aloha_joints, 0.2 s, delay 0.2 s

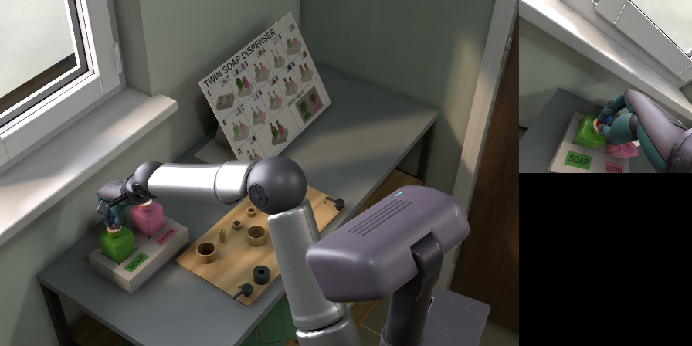R joints 32 36 18 83 -15 20 10, 677 -186 149, 12 4 -99, 95 -31 10, 3, tips 15 37 123, 23 53 125, 6 57 124, -10 43 56, -22 42 51. Torso joints 607. Base. Camera -155 716 1354, 34 -66 -67, -89 -45 -1
[0.561, 0.635, 0.318, 1.449, -0.259, 0.341, 0.173, 0.03, 0.015, 0.037, 0.123, 0.023, 0.053, 0.125, 0.006, 0.057, 0.124, -0.010, 0.043, 0.056, -0.022, 0.042, 0.051, 0.607, 0.000, 0.000, 0.000]

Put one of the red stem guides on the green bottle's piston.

[0.567, 0.629, 0.325, 1.446, -0.254, 0.356, 0.168, 0.10, 0.015, 0.033, 0.124, 0.023, 0.058, 0.125, 0.006, 0.062, 0.125, -0.010, 0.043, 0.056, -0.021, 0.041, 0.051, 0.606, 0.000, 0.000, 0.000]
